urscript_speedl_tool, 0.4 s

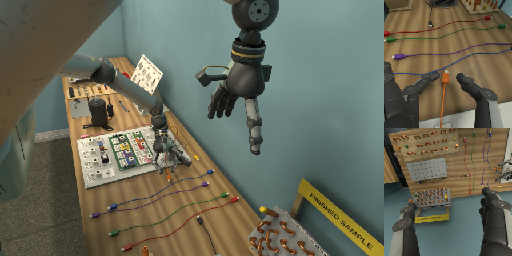R 108 284 468, 0 100 0, -38 0 93, 126, tips 0 -75 145, 23 74 147, 0 74 147, -23 74 147. L -75 757 861, 21 63 -75, -97 7 -22, 32, tips 0 26 145, 23 -103 129, 0 -24 147, -23 -101 130. Base. Camera 807, 3 53 85, 100 -5 0

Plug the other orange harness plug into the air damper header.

speedl(in_tool([-0.002, -0.001, 0.001, 0.00, 0.00, 0.00]), a=5) # right
rq_move(0) # right
set_thumb([0.000, 0.000, 0.000]) # right
set_index([0.000, 0.000, 0.000]) # right
set_middle([0.000, 0.000, 0.000]) # right
set_ring([0.000, 0.000, 0.000]) # right
speedl(in_tool([0.003, -0.002, -0.002, 0.04, 0.00, -0.04]), a=5) # left
rq_move(191) # left
set_thumb([0.000, 0.000, 0.000]) # left
set_index([0.000, 0.000, 0.000]) # left
set_middle([0.000, 0.000, 0.000]) # left
set_ring([0.000, 0.000, 0.000]) # left
set_base([0.000, 0.000, 0.000])
